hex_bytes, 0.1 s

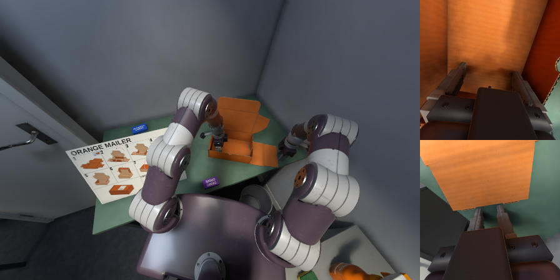R 416 726 402, -1 100 -1, 18 1 98, 30. L 70 720 460, 19 98 -3, -18 1 -98, 94. Base. Head 12 54. Camera 1520, 0 81 58, 100 0 0

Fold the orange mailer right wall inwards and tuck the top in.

80380180C800800800AE47F5805835800800800003800800800800800
